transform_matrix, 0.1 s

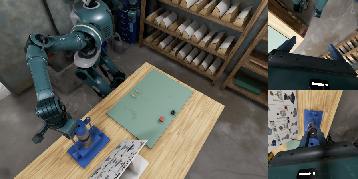R 140 -743 261, 0 0 -100, -99 17 0, 28. L 271 98 273, 0 0 -100, 0 100 0, 110. Base. Camera 443 -971 937, -8 60 -79, 99 16 2
right matrix: -0.169 -0.986 0.002 0.140 -0.986 0.169 -0.003 -0.743 0.003 -0.002 -1.000 0.261; gripper: 0.028
left matrix: -1.000 0.000 -0.001 0.271 0.000 1.000 0.000 0.098 0.001 0.000 -1.000 0.273; gripper: 0.110
base: 0.000 0.000 0.000

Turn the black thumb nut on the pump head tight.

right matrix: -0.553 -0.833 0.001 0.140 -0.833 0.553 -0.001 -0.743 0.001 -0.001 -1.000 0.261; gripper: 0.019
